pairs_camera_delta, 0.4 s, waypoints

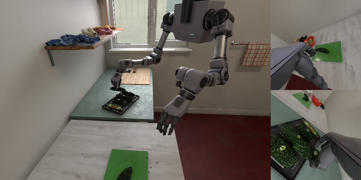R -162 -16 1269, -10 85 51, -38 45 -81, 25, tips 15 20 124, 23 75 125, 5 45 63, -12 43 55, -28 40 51. L 155 150 630, 3 88 47, 86 -26 44, 96, tips 15 12 123, 26 -105 124, 5 -106 125, -16 -106 122, -40 -102 103. Base. Camera 674, -3 -88 -47

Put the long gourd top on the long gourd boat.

R: position x=-13 y=+79 z=-140 rotation rx=+0.6 ry=+6.7 rz=+4.0 grip=-15 thumb thumb_x=+2 thumb_y=+11 thumb_z=-2 index index_x=-1 index_y=-11 index_z=-2 middle middle_x=+0 middle_y=+0 middle_z=+0 ring ring_x=+0 ring_y=+0 ring_z=+0 little little_x=+0 little_y=+0 little_z=+0 | L: position x=+0 y=+0 z=+0 rotation rx=+0.1 ry=+0.0 rz=+0.0
